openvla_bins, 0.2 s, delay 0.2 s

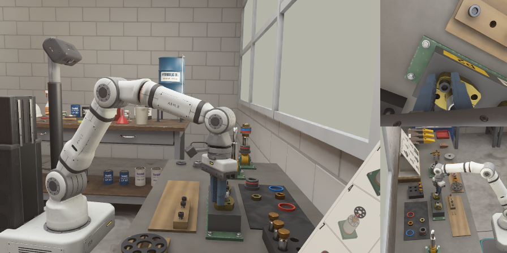R 77 204 823, -2 99 13, -48 -12 87, 21. Base. Camera 397, 2 -99 -13

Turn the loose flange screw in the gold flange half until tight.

131 128 128 130 40 117 48 128 128 128
